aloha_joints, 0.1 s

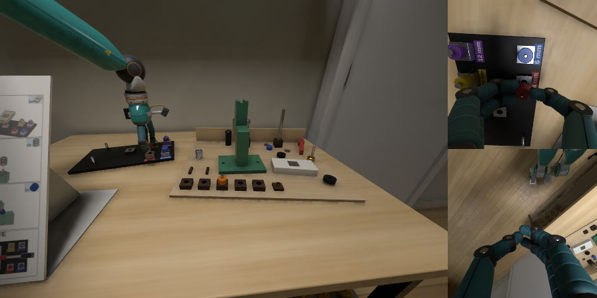R joints 98 92 -53 126 119 -102 -28, 332 -272 336, 0 1 -100, 0 100 1, 0, tips 0 -7 145, 12 3 146, -12 3 146. L joints 79 96 -98 92 -77 56 -118, 393 536 46, -1 1 -100, -60 -80 0, 13, tips 0 18 129, 12 -13 131, -12 -12 131. Torso joints 465. Base. Head 37 26. Camera 181 55 265, 72 54 -44, 60 -80 0
[1.382, 1.681, -1.712, 1.607, -1.347, 0.981, -2.062, 0.11, 0.000, 0.018, 0.129, 0.012, -0.013, 0.131, -0.012, -0.012, 0.131, 1.718, 1.599, -0.932, 2.194, 2.070, -1.777, -0.485, 0.00, 0.000, -0.007, 0.145, 0.012, 0.003, 0.146, -0.012, 0.003, 0.146, 0.465, 0.000, 0.000, 0.000, 0.644, 0.454]

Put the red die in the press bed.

[1.384, 1.683, -1.714, 1.617, -1.363, 0.975, -2.041, 0.00, 0.000, 0.012, 0.127, 0.012, -0.007, 0.127, -0.012, -0.006, 0.128, 1.718, 1.600, -0.932, 2.194, 2.070, -1.777, -0.485, 0.00, 0.000, -0.006, 0.145, 0.012, 0.002, 0.146, -0.012, 0.002, 0.146, 0.465, 0.000, 0.000, 0.000, 0.644, 0.454]
